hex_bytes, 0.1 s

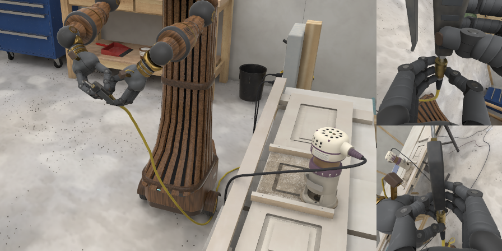R -266 576 1316, 55 55 -63, -81 54 -24, 17, tips 0 -19 144, 23 16 146, 0 16 146, -23 16 146. L -241 627 1368, -71 70 2, -52 -56 64, 13, tips 0 18 144, 23 -12 146, 0 -13 146, -23 -10 146. Camera 1611, 1 47 88, 100 -3 0

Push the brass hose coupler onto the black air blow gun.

800800800800800800FA5800800800800800800800800800800800800800800800800800800FFD800800800800800800800800800800800800
